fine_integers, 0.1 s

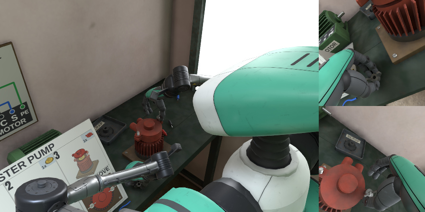R 520 -144 943, -1 0 -100, 100 3 -1, 45, tips 11 14 124, 24 74 125, 7 74 125, -10 40 65, -21 39 59. L 408 30 795, 1 0 -100, -99 -16 -1, 13, tips 16 -33 124, 25 -61 126, 6 -61 125, -10 -43 56, -22 -42 51. Base. Camera -48 386 1584, 57 -55 -61, -69 -72 2
52043,-14441,94264,-21874,-22497,101,4488,1116,1449,12418,2393,7435,12543,652,7440,12501,-964,3973,6546,-2135,3905,5937,40793,2981,79502,-23848,20379,-173,1301,1576,-3310,12436,2479,-6114,12562,632,-6108,12484,-982,-4291,5603,-2204,-4209,5082,0,0,0

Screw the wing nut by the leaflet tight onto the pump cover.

53218,-13946,94226,-21893,-22491,51,3254,1654,1687,12433,2391,7440,12541,655,7444,12497,-966,3973,6548,-2122,3909,5883,40801,2997,79483,-23850,20380,-177,18,1800,-4525,12031,2302,-5291,12294,606,-5704,12263,-992,-4313,5600,-2172,-4215,5081,2,7,2
